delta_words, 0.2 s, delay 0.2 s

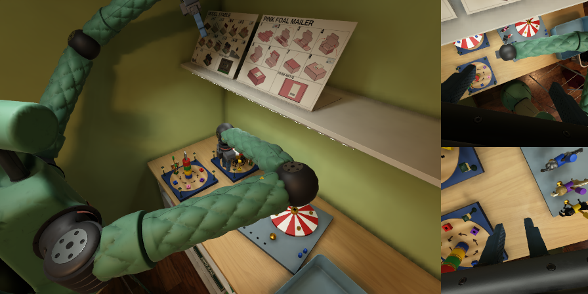R 2 751 884, -1 100 0, 47 1 -88, 30. L -66 135 921, 33 94 -12, 6 -15 -99, 110. Base. Camera 968, -2 58 82, 100 4 0

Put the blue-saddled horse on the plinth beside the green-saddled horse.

R right 83 down 38 near 50 ccw 13 L right 1 tipaway 0 B500500500
